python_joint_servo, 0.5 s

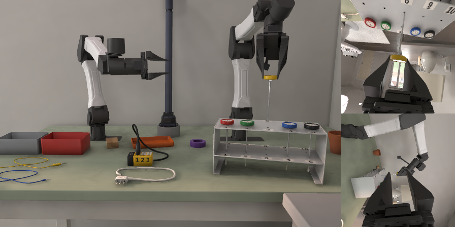R joints 32 -18 132 -24 25 84, 218 1 310, -11 99 1, -11 -2 99, 40. L joints -10 -7 79 66 72 -19, 397 318 291, 68 -20 -71, 29 96 1, 38. Camera 1326 45 352, -98 -3 -19, -3 100 0
right.servo_j([0.555, -0.321, 2.303, -0.427, 0.444, 1.474])
right.gripper.move(0.040)
left.servo_j([-0.168, -0.114, 1.380, 1.145, 1.257, -0.339])
left.gripper.move(0.038)

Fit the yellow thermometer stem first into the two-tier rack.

left.servo_j([-0.168, -0.141, 1.453, 1.094, 1.253, -0.338])
left.gripper.move(0.028)
